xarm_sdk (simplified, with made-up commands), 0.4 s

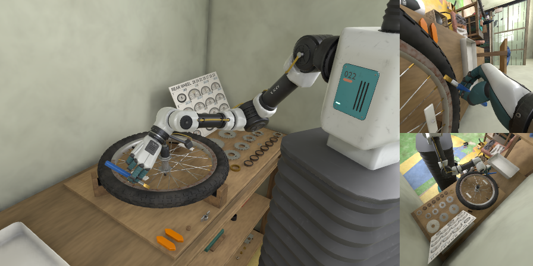R 496 -371 933, 53 -28 -80, 47 88 0, 8, tips 16 33 124, 24 57 126, 6 57 125, -10 43 56, -22 42 51. Base. Camera 645 387 1477, -40 -80 -45, -90 43 4
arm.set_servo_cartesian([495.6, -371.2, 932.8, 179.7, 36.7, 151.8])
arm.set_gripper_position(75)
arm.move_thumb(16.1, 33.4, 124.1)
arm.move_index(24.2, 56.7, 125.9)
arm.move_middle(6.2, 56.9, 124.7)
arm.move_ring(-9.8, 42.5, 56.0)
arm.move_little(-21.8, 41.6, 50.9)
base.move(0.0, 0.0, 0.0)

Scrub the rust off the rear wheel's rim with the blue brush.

arm.set_servo_cartesian([458.9, -341.8, 930.2, 179.7, 36.7, 164.5])
arm.set_gripper_position(0)
arm.move_thumb(18.3, 56.3, 115.2)
arm.move_index(21.2, 43.7, 120.9)
arm.move_middle(5.5, 47.6, 119.9)
arm.move_ring(-9.9, 42.6, 55.8)
arm.move_little(-21.0, 40.8, 51.6)
